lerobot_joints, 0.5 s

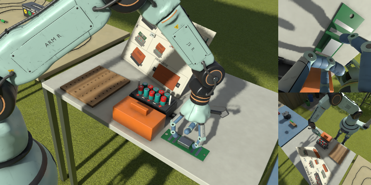R joints 36 42 91 3 45 141, 403 -330 27, -9 1 -100, -100 0 9, 58, tips 0 28 102, 36 21 147, -35 20 147. Torso joints 271. Base. Camera -210 -535 662, 66 45 -60, 60 -80 6
{"j1.pos": 36.4, "j2.pos": 42.0, "j3.pos": 90.7, "j4.pos": 2.9, "j5.pos": 44.9, "j6.pos": 141.3, "grip.pos": 40, "thumb_x.pos": 0.0, "thumb_y.pos": 28.3, "thumb_z.pos": 102.5, "index_x.pos": 35.8, "index_y.pos": 20.6, "index_z.pos": 146.9, "middle_x.pos": -35.3, "middle_y.pos": 20.4, "middle_z.pos": 146.8, "t1.pos": 270.9, "forward.pos": 0.0, "left.pos": 0.0, "turn_left.pos": 0.0}

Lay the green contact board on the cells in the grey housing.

{"j1.pos": 36.3, "j2.pos": 43.0, "j3.pos": 90.8, "j4.pos": 3.0, "j5.pos": 43.8, "j6.pos": 141.3, "grip.pos": 40, "thumb_x.pos": 0.0, "thumb_y.pos": 28.1, "thumb_z.pos": 102.9, "index_x.pos": 35.4, "index_y.pos": 20.5, "index_z.pos": 147.0, "middle_x.pos": -35.5, "middle_y.pos": 20.6, "middle_z.pos": 146.8, "t1.pos": 270.9, "forward.pos": -0.2, "left.pos": -0.1, "turn_left.pos": 0.0}
